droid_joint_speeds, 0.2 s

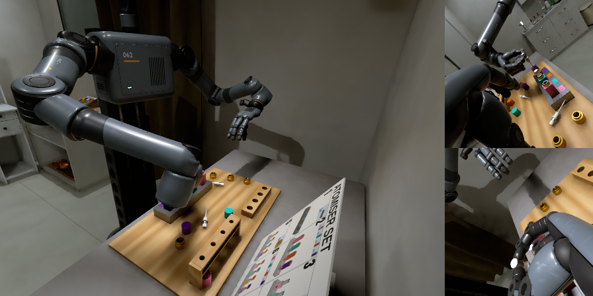R joints 58 47 -71 70 145 -90 -10, 438 -106 161, -96 19 -21, 25 91 -34, 1, tips 17 33 108, 25 56 109, 6 44 67, -13 41 59. L joints 0 47 0 120 98 -77 -56, 447 192 182, 5 -34 -94, -12 93 -35, 96, tips 17 13 122, 29 -106 123, 6 -107 125, -18 -107 121. Torso joints 705. Camera 925 -482 493, -58 70 -40, 76 65 4

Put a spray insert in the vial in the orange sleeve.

[-0.04, -0.17, -0.09, -0.27, -0.04, -0.02, -0.17, 1.00, 0.000, 0.000, 0.000, 0.000, 0.000, 0.000, 0.000, 0.000, 0.000, 0.000, 0.000, 0.000, 0.01, 0.01, 0.01, 0.01, 0.01, -0.01, 0.02, 0.00, 0.000, 0.000, 0.000, 0.000, 0.000, 0.000, 0.000, 0.000, 0.000, 0.000, 0.000, 0.000, -0.009]
